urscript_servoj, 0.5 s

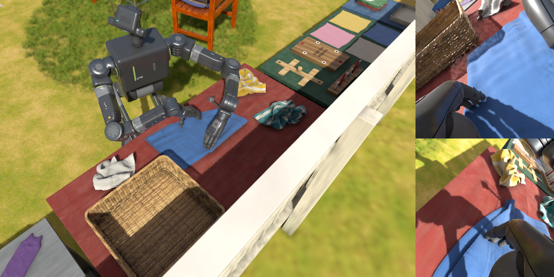R joints 69 12 -61 101 77 -80 -24, 404 90 808, 0 0 -100, -18 98 0, 95, tips 15 -9 124, 21 101 126, 4 102 125, -12 102 122, -28 100 104. L joints 83 39 -70 83 96 -66 -36, 575 133 807, 0 0 -100, -29 96 0, 95, tips 15 8 124, 21 -101 126, 4 -102 126, -13 -102 122, -28 -100 104. Torso joints 174. Base. Camera 1305 -374 1951, -51 34 -79, 53 85 2
servoj([1.2097, 0.2147, -1.0596, 1.7631, 1.3444, -1.4041, -0.4124]) # right
rq_move(3) # right
set_thumb([0.015, -0.009, 0.124]) # right
set_index([0.021, 0.101, 0.126]) # right
set_middle([0.004, 0.102, 0.125]) # right
set_ring([-0.012, 0.102, 0.122]) # right
set_little([-0.028, 0.100, 0.104]) # right
servoj([1.4420, 0.6848, -1.2146, 1.4464, 1.6783, -1.1601, -0.6253]) # left
rq_move(2) # left
set_thumb([0.015, 0.008, 0.124]) # left
set_index([0.021, -0.101, 0.126]) # left
set_middle([0.004, -0.102, 0.126]) # left
set_ring([-0.013, -0.102, 0.122]) # left
set_little([-0.028, -0.100, 0.104]) # left
set_torso([0.174])
set_base([0.000, 0.000, 0.0000])

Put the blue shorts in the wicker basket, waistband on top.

servoj([1.2053, 0.2176, -1.0610, 1.7646, 1.3420, -1.4016, -0.4148]) # right
rq_move(4) # right
set_index([0.021, 0.102, 0.126]) # right
set_ring([-0.013, 0.102, 0.122]) # right
set_little([-0.028, 0.102, 0.104]) # right
servoj([1.4400, 0.6809, -1.2155, 1.4434, 1.6749, -1.1570, -0.6244]) # left
set_index([0.021, -0.102, 0.126]) # left
set_middle([0.004, -0.103, 0.126]) # left
set_ring([-0.013, -0.103, 0.122]) # left
set_little([-0.028, -0.102, 0.104]) # left
set_base([0.000, 0.000, -0.0002])
